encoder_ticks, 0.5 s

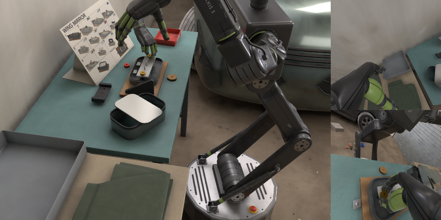R joints 88 58 -105 82 -53 83 72, 416 -307 895, -1 -1 -100, -56 83 0, 18, tips 17 30 124, 24 63 125, 6 64 125, -10 43 56, -22 42 51. L joints 126 54 -68 75 83 -110 19, 459 381 1353, 0 0 -100, -100 0 0, 96, tips 15 12 123, 21 -106 124, 4 -106 125, -13 -107 122, -28 -104 102. Torso joints 429. Base. Camera 480 1217 1791, -7 -77 -63, -100 9 1
3046,2713,858,2986,1450,2993,2872,18,17,30,124,24,63,125,6,64,125,-10,43,56,-22,42,51,3477,2667,1279,2897,2996,794,2263,96,15,12,123,21,-106,124,4,-106,125,-13,-107,122,-28,-104,102,429,0,0,2048

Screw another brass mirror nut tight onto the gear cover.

3041,2780,865,3047,1459,2877,3016,31,15,24,125,24,69,125,6,70,125,-10,41,62,-22,40,56,3476,2666,1278,2896,2995,795,2263,96,15,12,123,21,-106,124,4,-106,125,-13,-107,122,-28,-104,102,429,0,0,2048
